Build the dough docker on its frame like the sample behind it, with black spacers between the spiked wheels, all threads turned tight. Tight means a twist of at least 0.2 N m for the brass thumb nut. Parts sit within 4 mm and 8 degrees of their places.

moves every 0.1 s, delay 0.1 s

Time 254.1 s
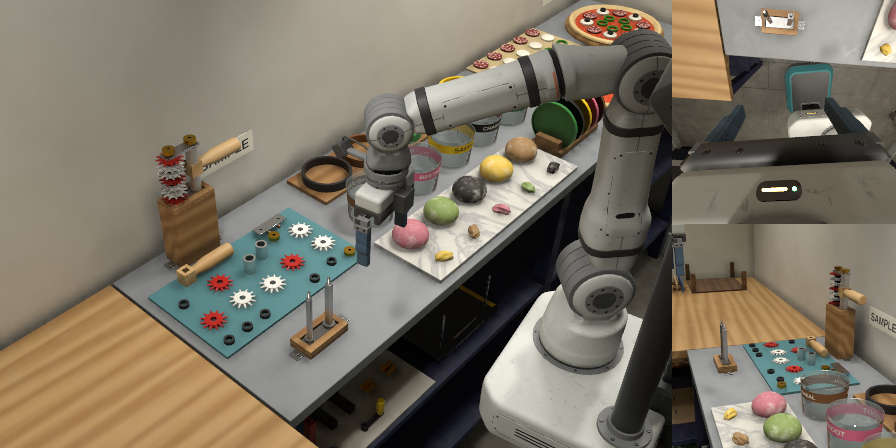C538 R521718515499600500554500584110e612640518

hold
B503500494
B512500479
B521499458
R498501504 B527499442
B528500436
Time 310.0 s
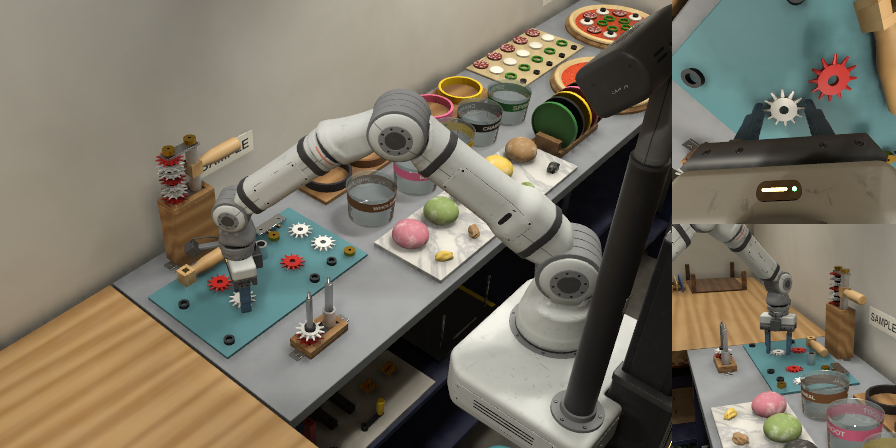C538 R453791556500600500468500595055e527678542

R505475496500499500500
R513463489500493500500
R522460481500486500500
R529460475500482500500
R532461473500481500500
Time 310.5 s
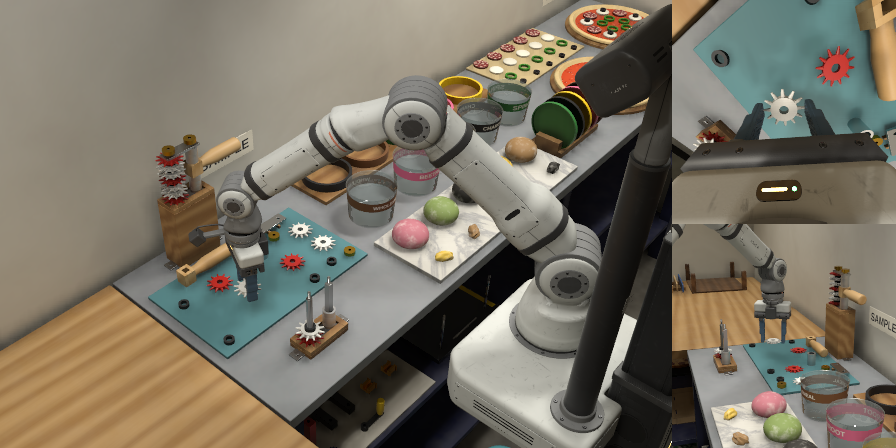C538 R458779552500600500459500591055e535669539

R533462472499480499500
R533463472499480499500
R534465471500482499500
R535467470500485500500
R535477470500490500500
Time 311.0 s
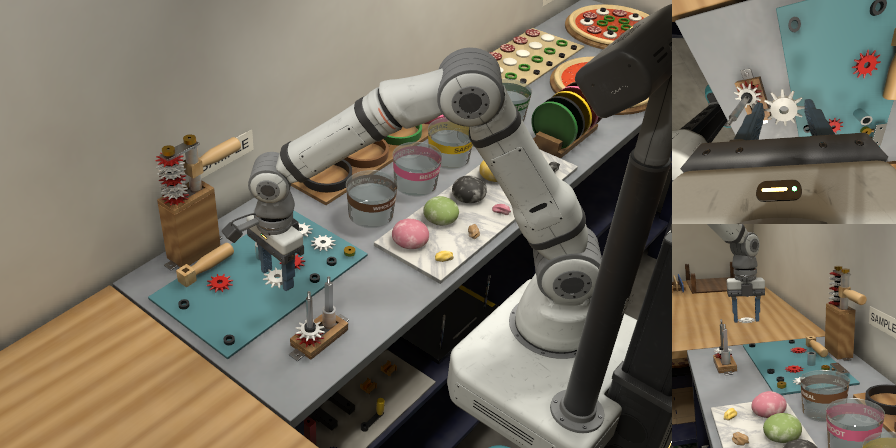C538 R473761540500600500433500575055e555653532

R533489473
R522504482
R510513491
R503519497
R501518499
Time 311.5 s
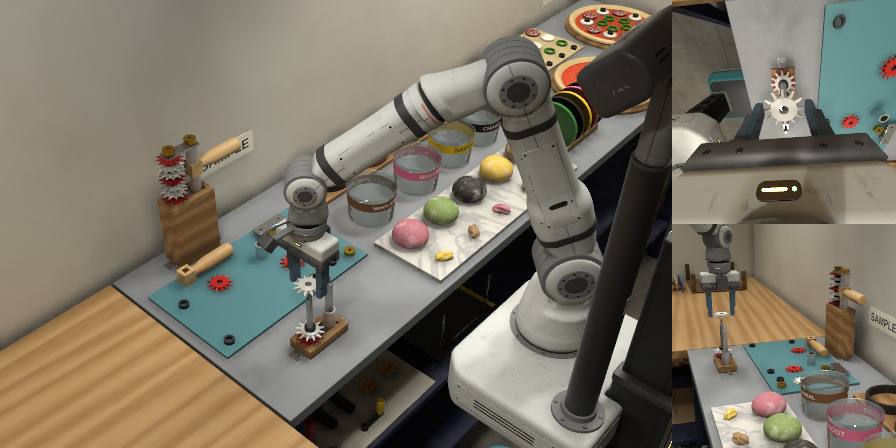C538 R489756527499600500425499566055e567647528

R500511500
hold
R500500500
hold
hold
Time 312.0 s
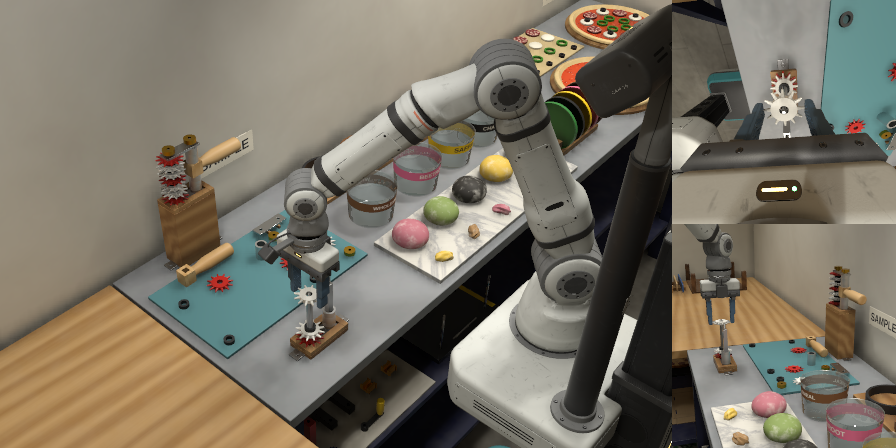C538 R489761527500600500425500566055e565648528

R500500501
R500502501500499500500
R500504500
R500506500
hold
R500502500
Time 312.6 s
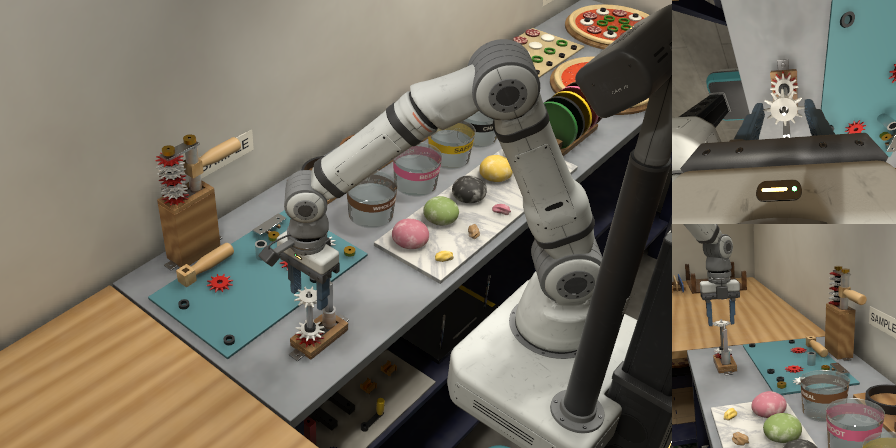C538 R489762527500600500425500566055e564649528

hold
hold
R501505500503500497500
R501511501506500494500
R500518501511500490500
R500523501513500488500
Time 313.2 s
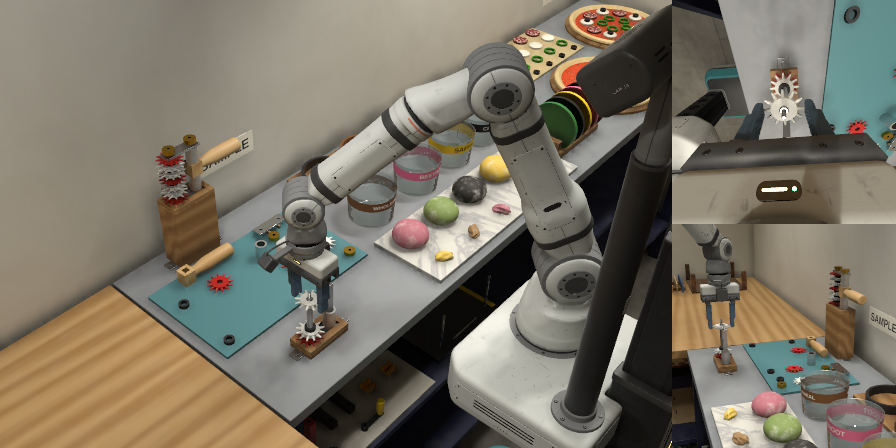C538 R489765527503600504425500566055e561650527

R501525500514500487500
R501524500513500489500
R500521500510500492500
R500517500505500496510
R500511500
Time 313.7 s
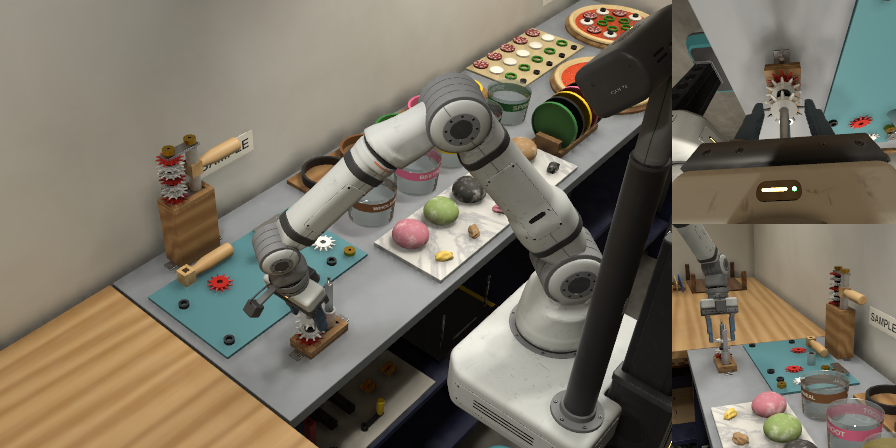C538 R489777527522594526425500566055e545660521

R501504500500500500500
hold
hold
hold
R500487500
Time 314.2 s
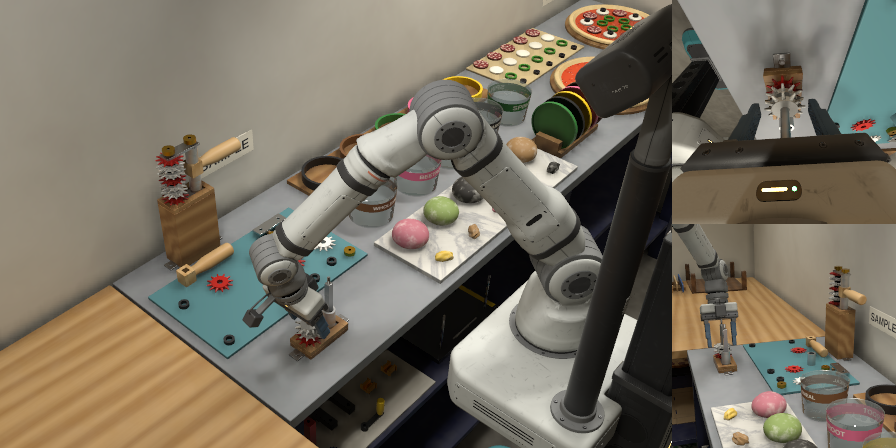C538 R489779527523593527425500566065e543661520

R500473500
R500457500
R498449501500500500465
R488448501
R476458501
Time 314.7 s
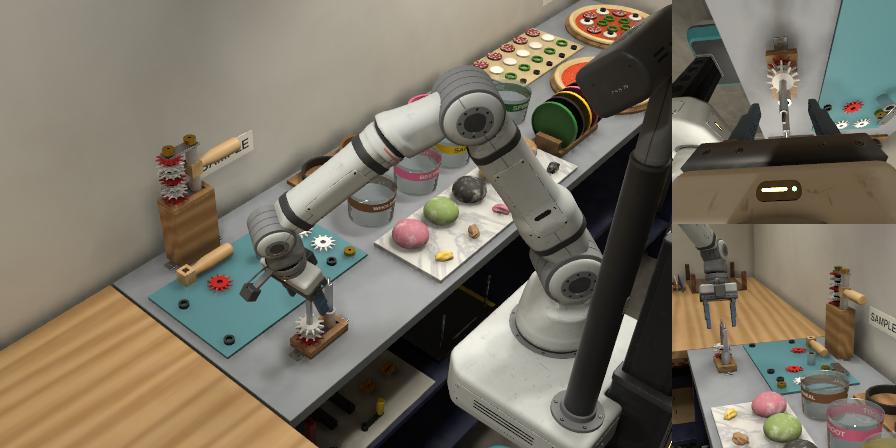C538 R488761528523594527425500566062e551656521

R462487500498500501500
R454515500495500504500
R451535501492500507500
R452540501489500510500
R454543502488500512500
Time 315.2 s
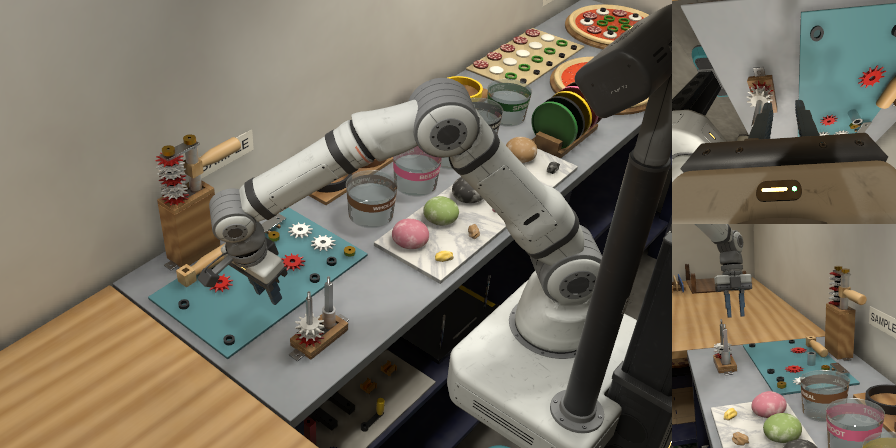C538 R468762528517597519425500566030e542662522

R456542501487500512500
R464535501489500511500
R473525500491500509500
R486513500
R495506500
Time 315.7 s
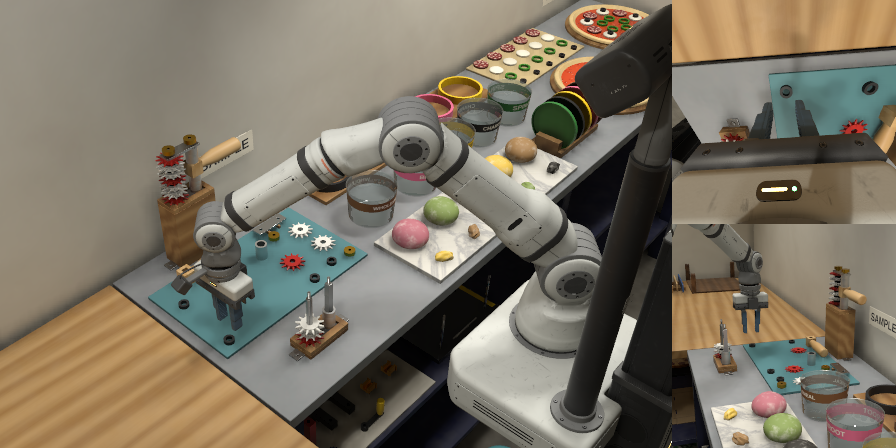C538 R450779528501600500425500566030e530673527

hold
hold
R501508500
R500517500
R500524500
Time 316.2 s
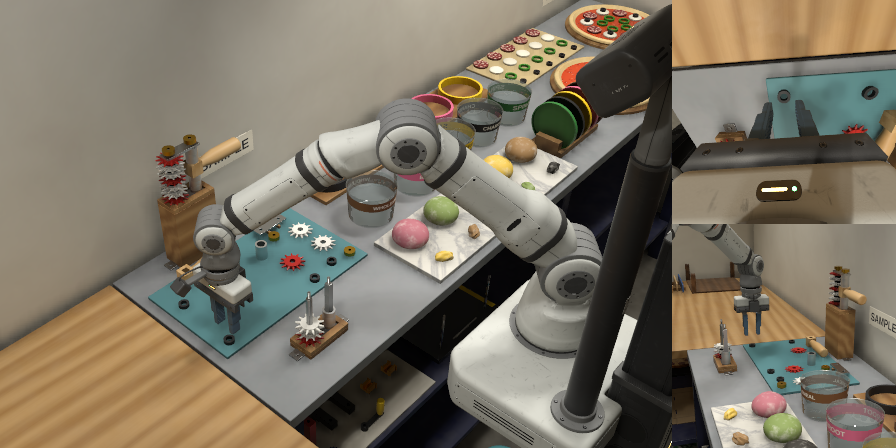C538 R450782528500600500425500566030e529674528

R500523500
R501518500
R500512500
hold
R500501500
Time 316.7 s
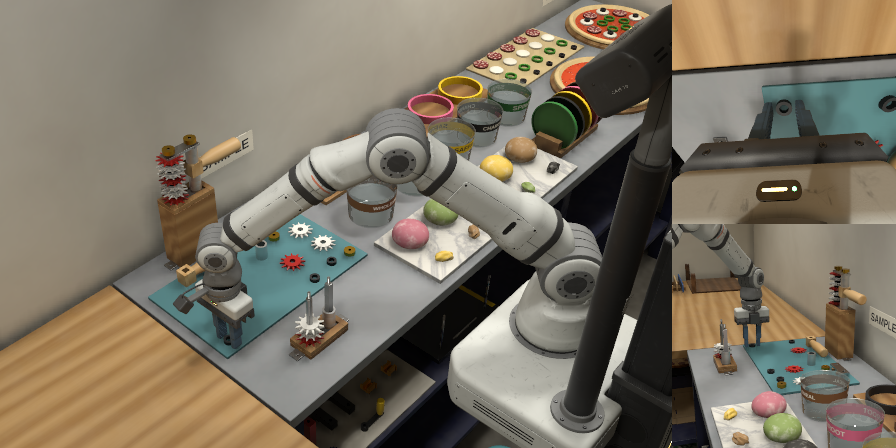C538 R450791528500600500425500566030e526679528

hold
R500500500500500500486
hold
hold
hold
hold
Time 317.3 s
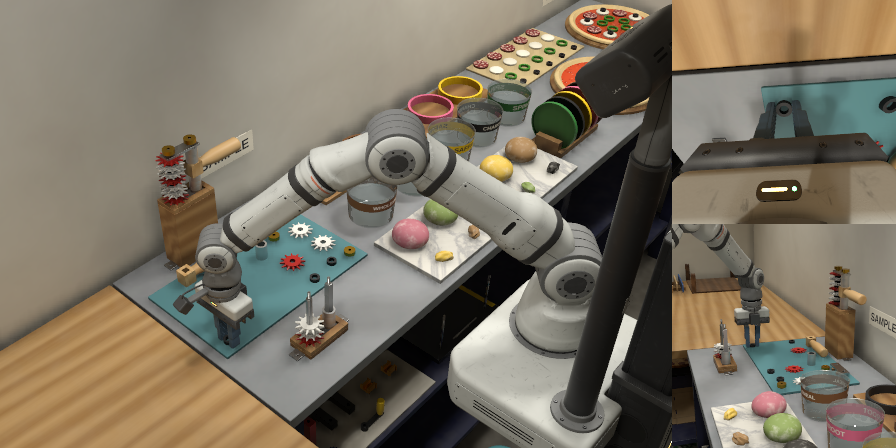C538 R449791528500600500425500566021e525679528

R500499500500500500495
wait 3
R502489499
R505477499
R514465499
R524460500
R532458499
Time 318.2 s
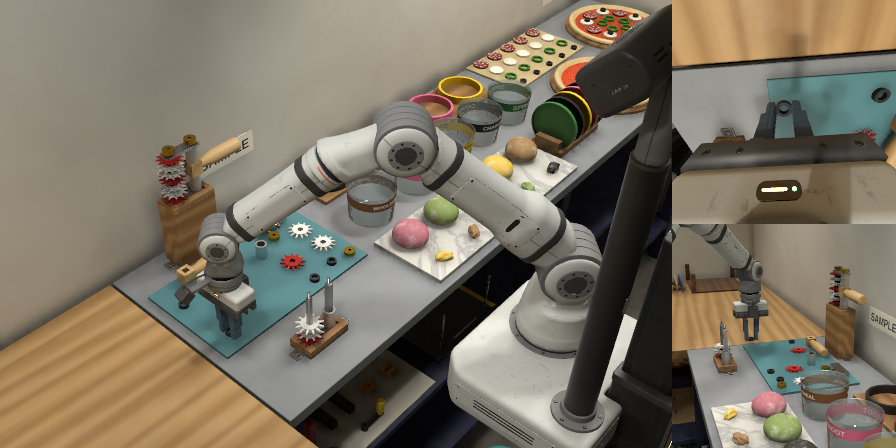C538 R452783528500600500425500566021e530674528

R537458499
R538460499
R538461499
R540463499
R542467499
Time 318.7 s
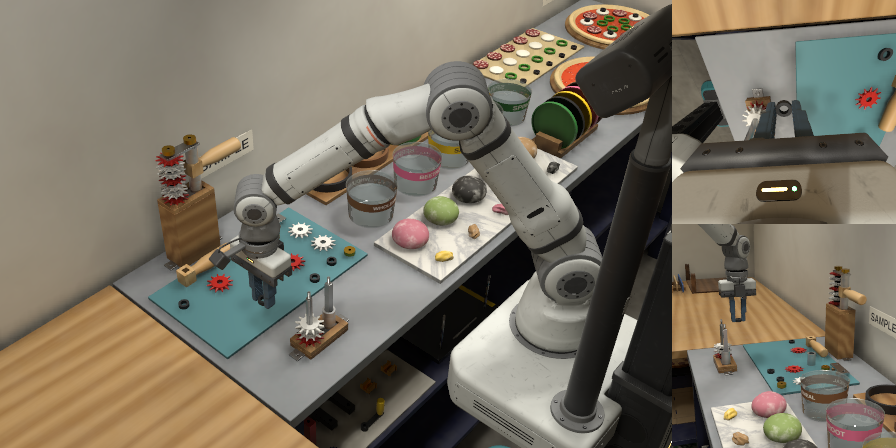C538 R470762527500600500425500566021e550656528

R541479499
R536493499
R523507499
R511514499
R503518500
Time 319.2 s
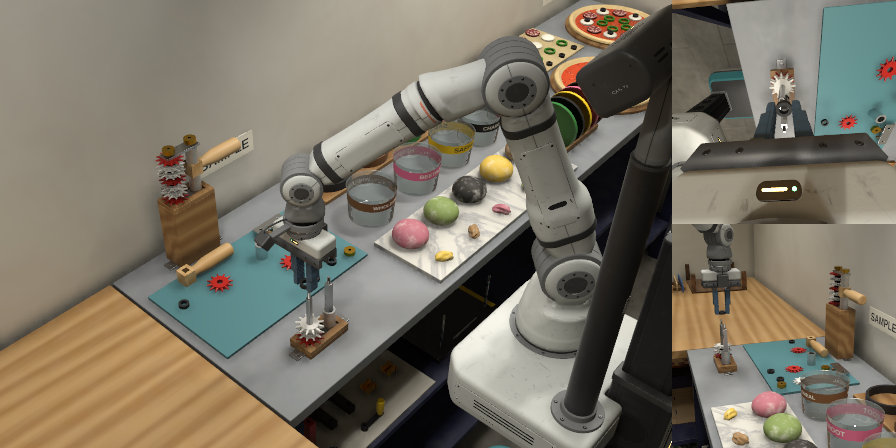C538 R488754527500600500425500566021e567647528

R501517500
R500511500
R500504500
hold
hold
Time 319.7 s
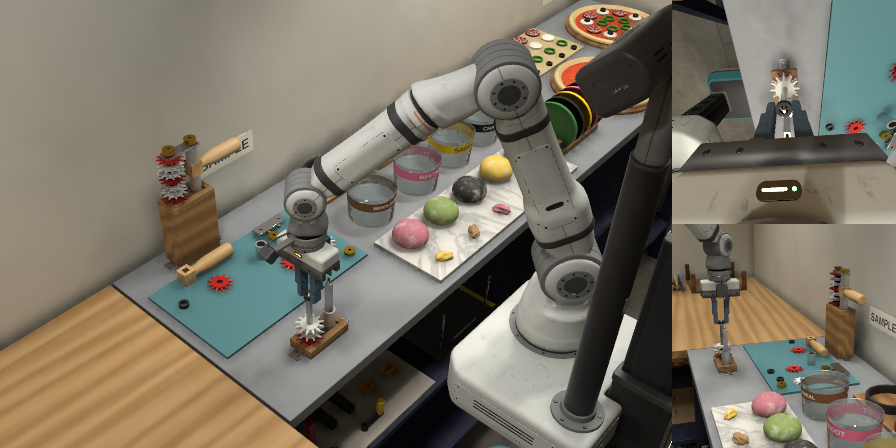C538 R489761527500600500425500566021e564648528

R500500500
R500501500
R500504500
R500506500
R500505500
hold
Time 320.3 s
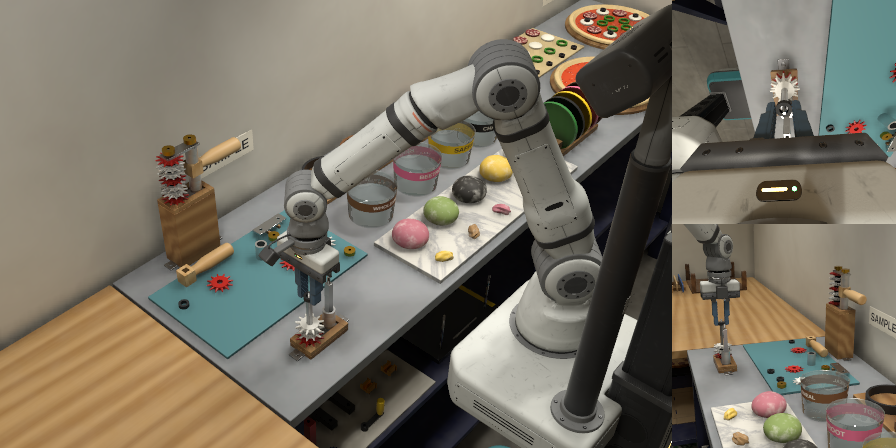C538 R489762527500600500425500566021e564649528

hold
hold
R500510500
R500520500
R500528500
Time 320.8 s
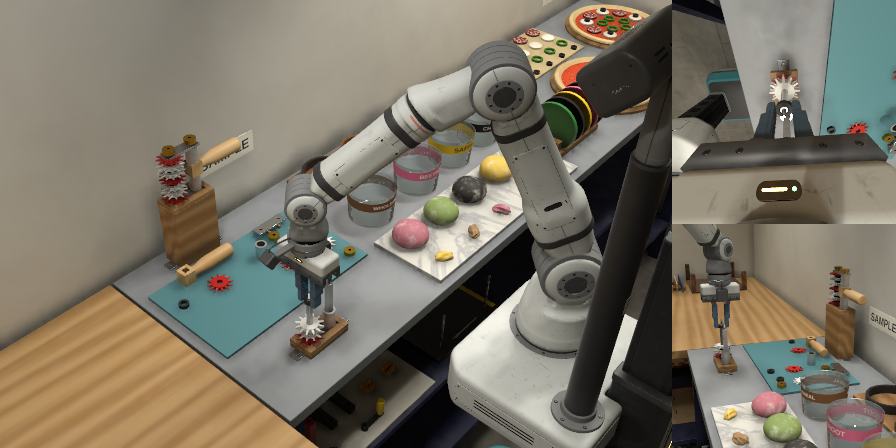C538 R489765527500600500425500566021e563649528

R500529500
R501524500
R501517500500500500510
R501508500
R500503500
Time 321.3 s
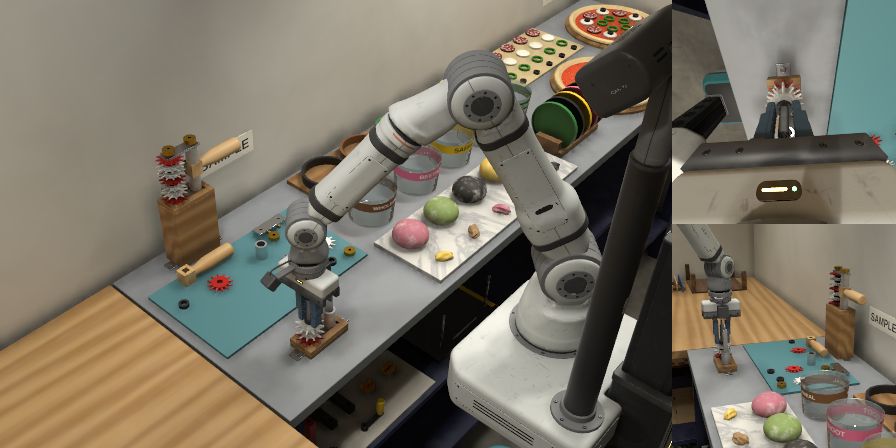C538 R489777527500600500425500566022e555653528

hold
hold
hold
R500489500
R500476500
R500461500
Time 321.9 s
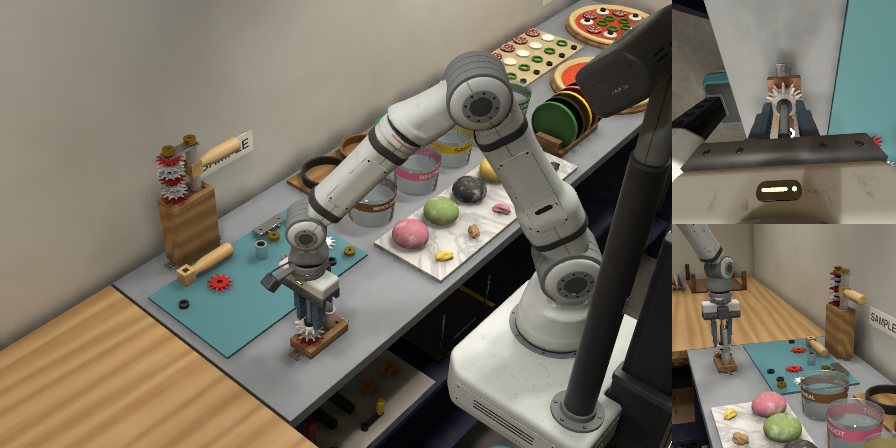C538 R489776527500600500425500566031e556653528

R500453502500499500531
R498453510
R496461521
R494482535500499500500
R492504544
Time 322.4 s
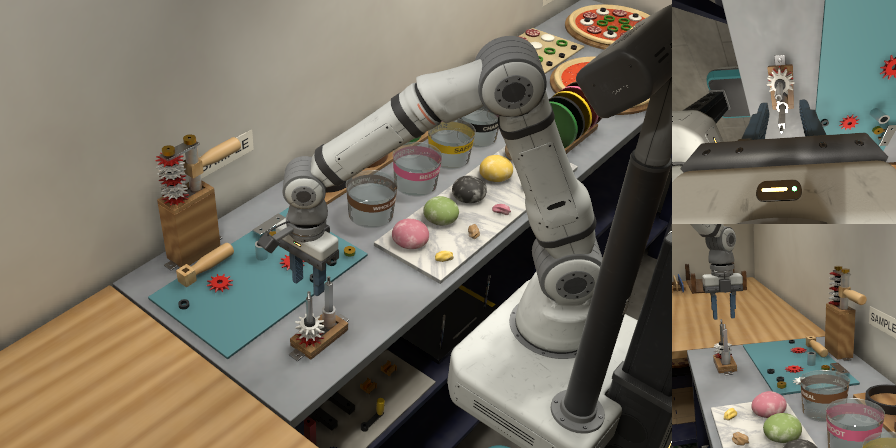C538 R488757530500600500424500565042e567647529

R491520548500499500500
R490525548500499500500
R492526548500499500500
R492526547500498500500
R491526547
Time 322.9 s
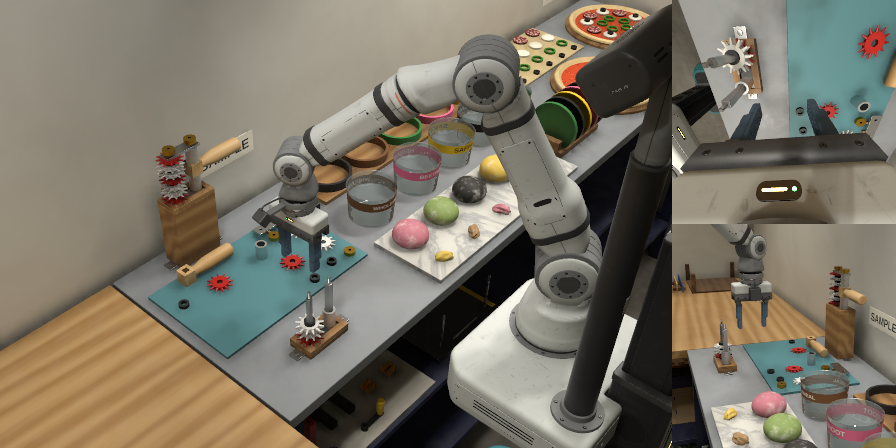C538 R484761552500600500423501564062e558652538

R492527546
R492526546501499501500
R492525544
R494520536501499500500
R496514526500499500500
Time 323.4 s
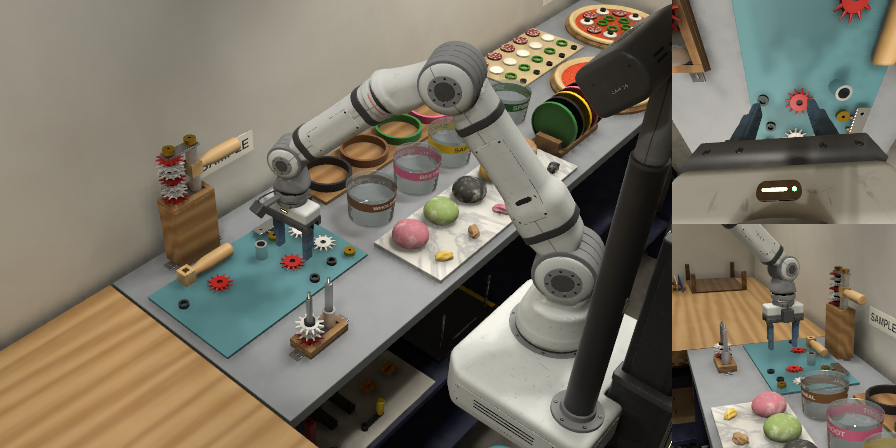C538 R479776578500600500421500562062e548661551

R498507513
hold
hold
R500499499
hold
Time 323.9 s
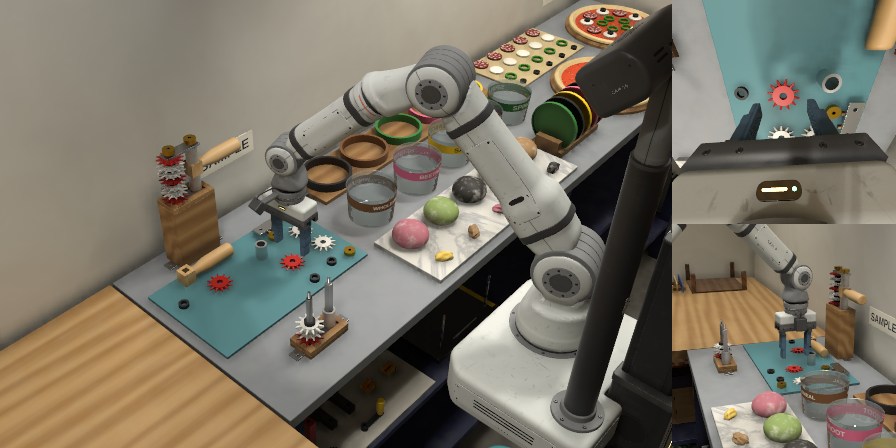C538 R478780585500600499421500561062e545665555

hold
R500508499
R500517499
R500523499
R500523500
R501518500
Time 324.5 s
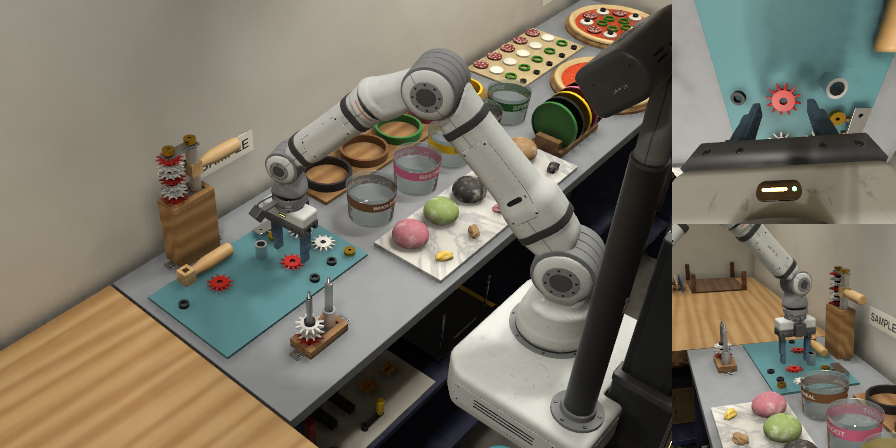C538 R477784585500600500421500561062e542667556

R501512500
R500505500
hold
hold
R500500500501499500486
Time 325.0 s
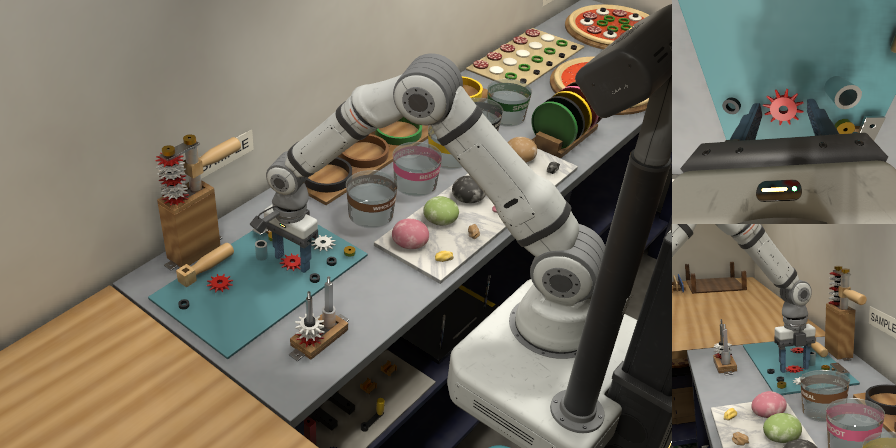C538 R478791585500600500421500561062e540669557

hold
R500500499500500500500
hold
hold
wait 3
R500488500
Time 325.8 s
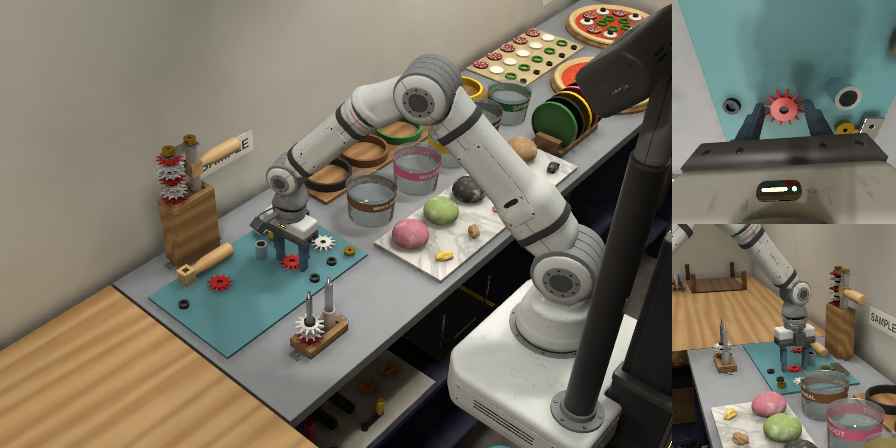C538 R478791585500600500421500561054e540669557

R501475498
R502463489
R505460476500501500500
R507464463
R509471453500501500500
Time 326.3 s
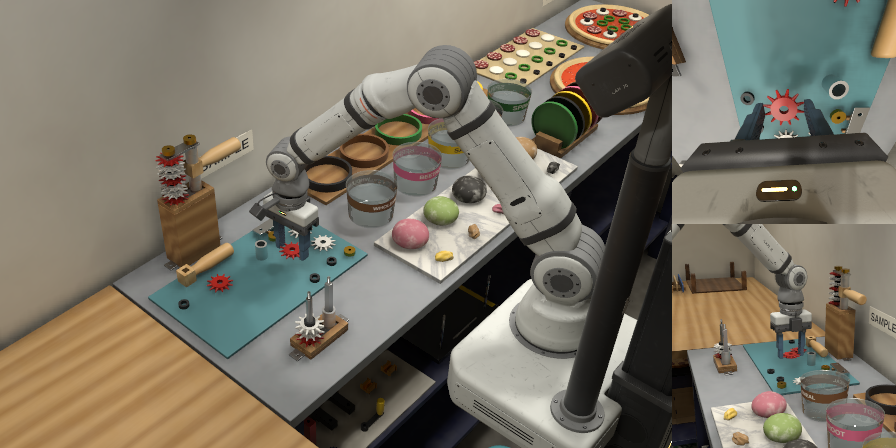C538 R478779581500600500421500561054e546662552

R509476449500501499500
R509476448500502499500
R509477449499502500500
R510476449499502500500
R509476449
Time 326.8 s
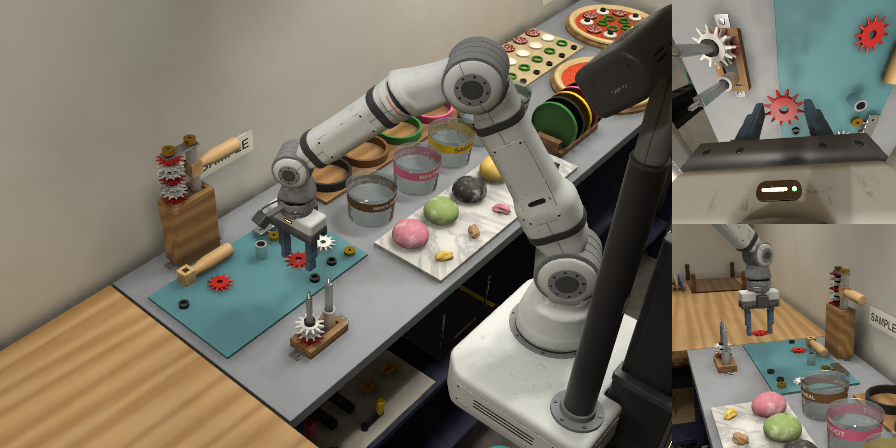C538 R483766558500600501422499563054e557652539

R509477449500501500500
R508480453500501500500
R508485460499502500500
R505497473
R502509485
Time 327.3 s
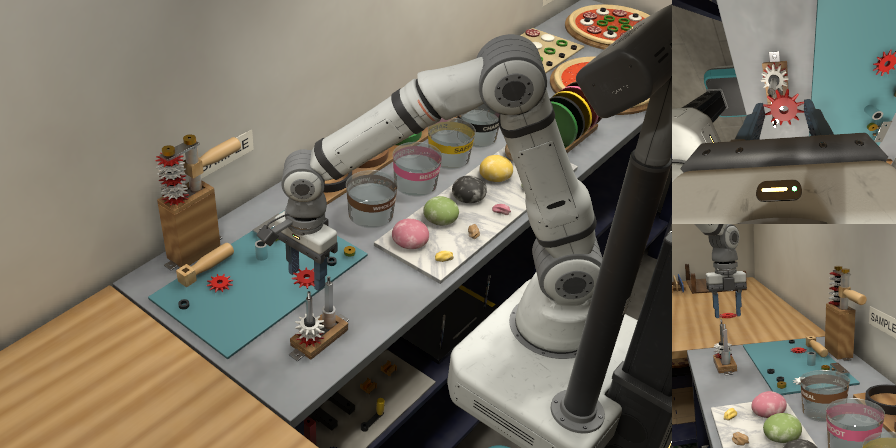C538 R488755533499600501424499565054e567647529

R500516494
R500517498
R501511500
hold
hold
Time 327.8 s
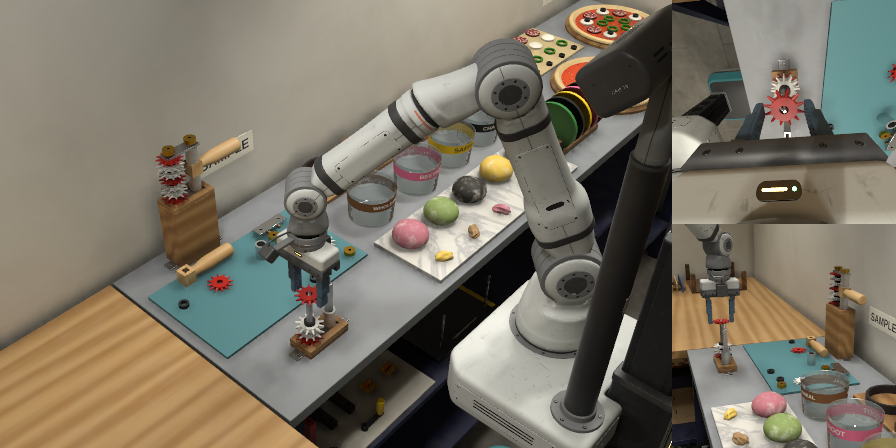C538 R489760527500600500425500566054e565648528

hold
R500501500
R500502501
R500504501
R500506501
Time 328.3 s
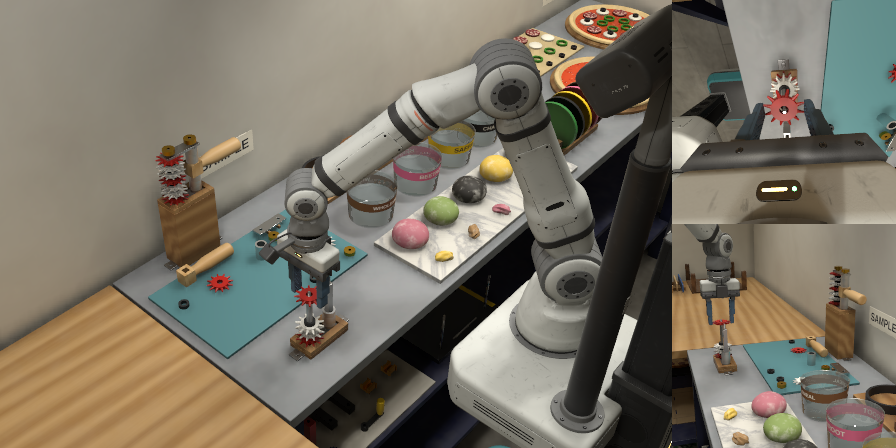C538 R489761527500600500425500566054e565648528

hold
R500502500
hold
hold
R500509500
R500518500
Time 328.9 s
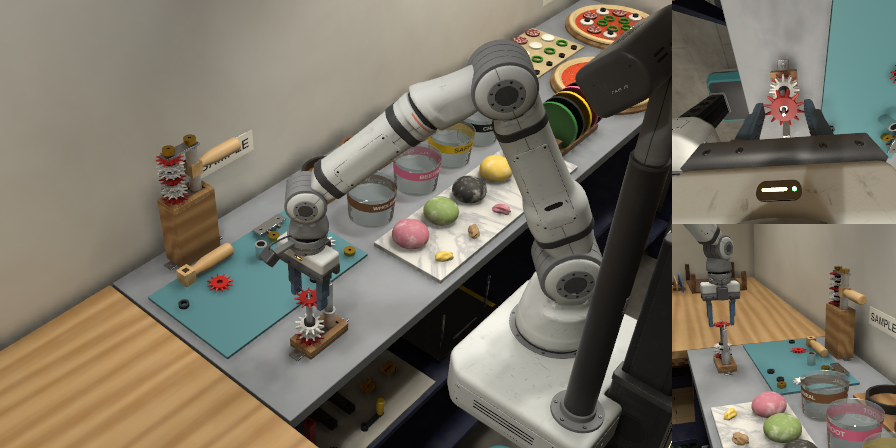C538 R489763527500600500425500566054e564649528

R500525500
R500524500
R501520500
R500514500500500500510
R500508500
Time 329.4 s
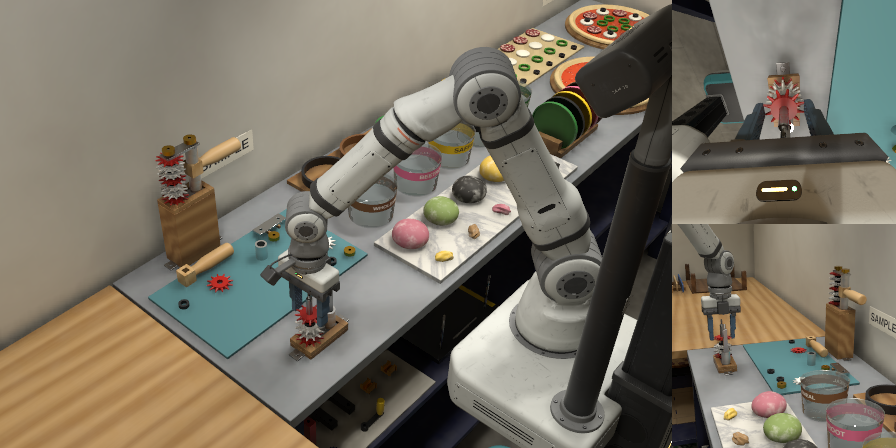C538 R489774527500600500425500566054e557652528

hold
hold
hold
hold
R500489500
R500477500
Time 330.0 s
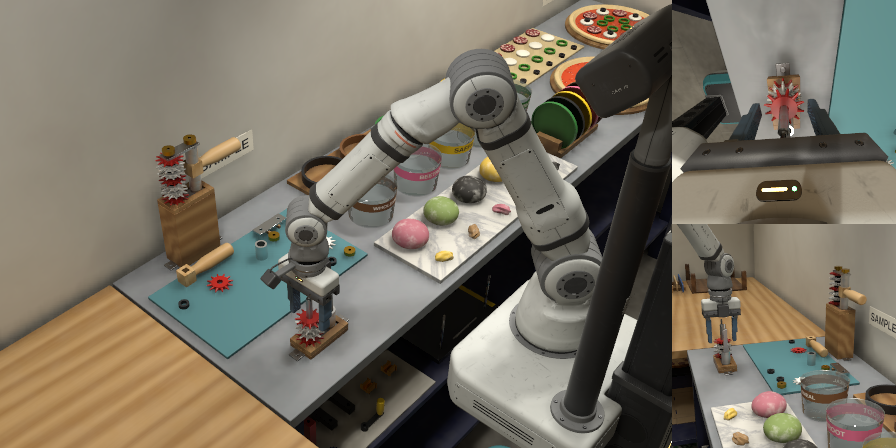C538 R489775527500600500425500566064e556652528

R500463500
R501456502500500500466
R500456512
R501465524
R501489536
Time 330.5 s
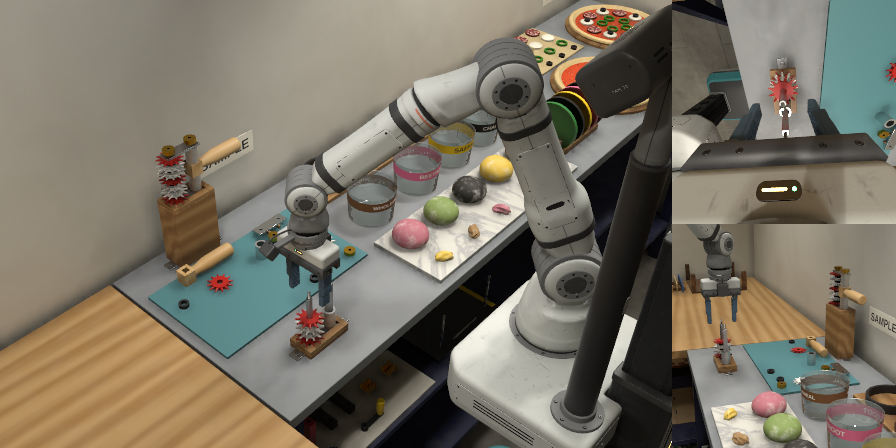C538 R489758529499600500425500566061e566647528

R502511543
R502526545
R502530544
R502532542
R502532541
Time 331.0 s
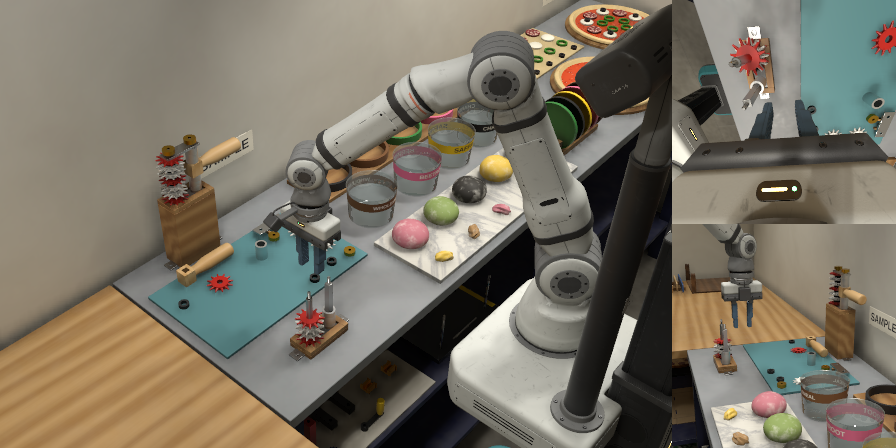C538 R489762550500600499425500566030e564649536

R502532541
R502530539
R501524532
R501517523
R501508512
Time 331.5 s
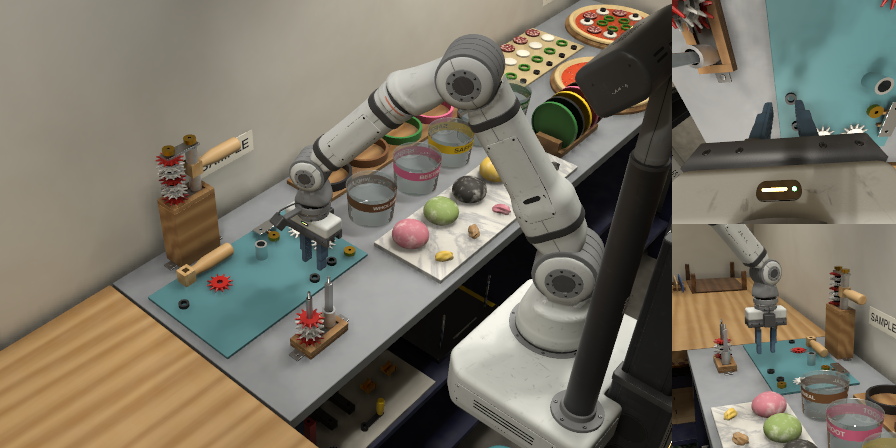C538 R490778570500600499425500566030e554656546

hold
R500500500
hold
R500501499
R499508499
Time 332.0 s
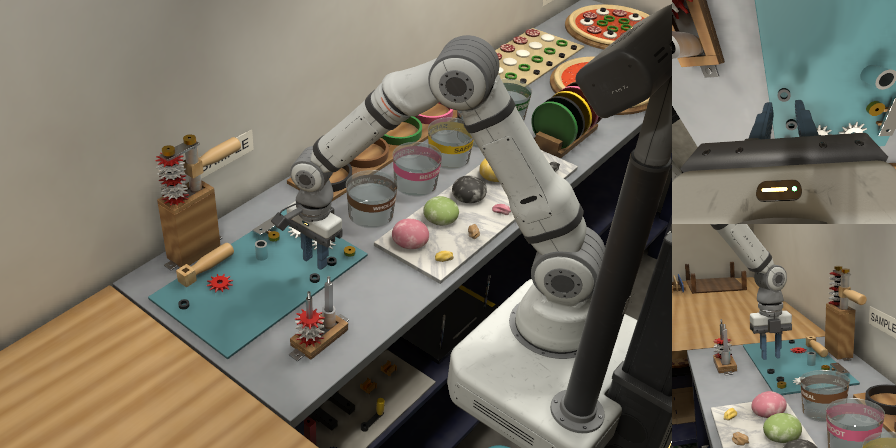C538 R490780573500600500424500566030e553657548

R499516499
R499522499
R500523499
R501518499
R501512500
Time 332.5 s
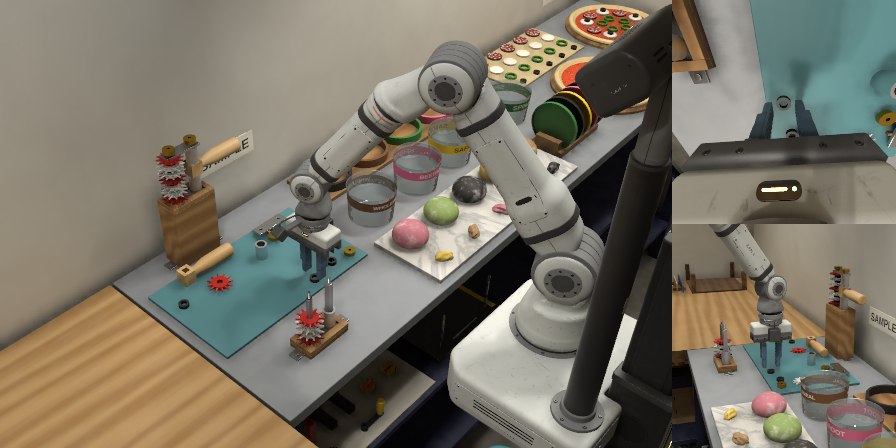C538 R490788572500600500425500566030e548660550

R500506500
R500502500
hold
R500499500500500500486
hold
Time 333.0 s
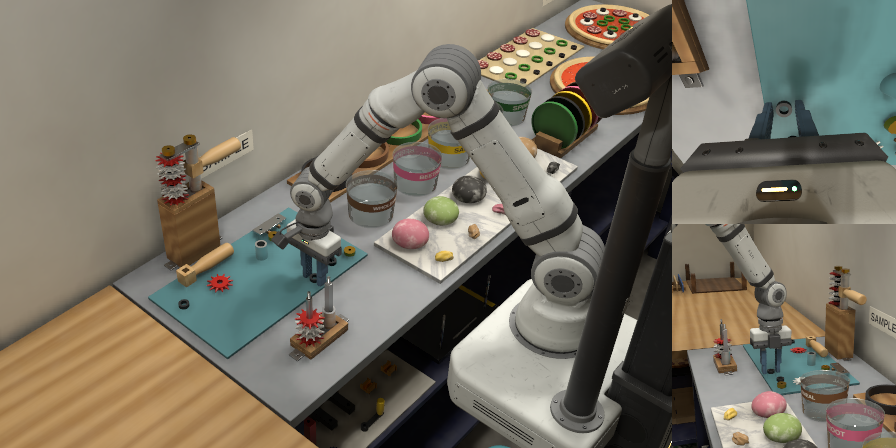C538 R490791572500600500425500566030e546662551

hold
hold
hold
hold
R500488498
R500476495
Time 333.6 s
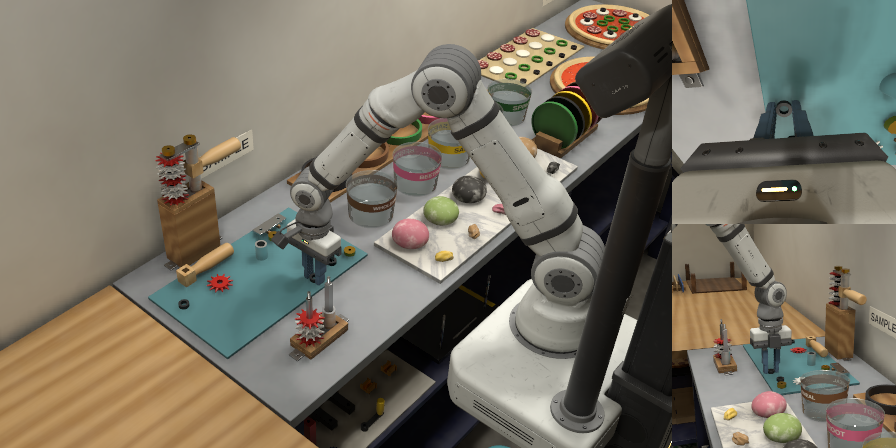C538 R490791572500600500425500566021e546662551

R500464483
R499460471
R498459462
R498461458
R499462457
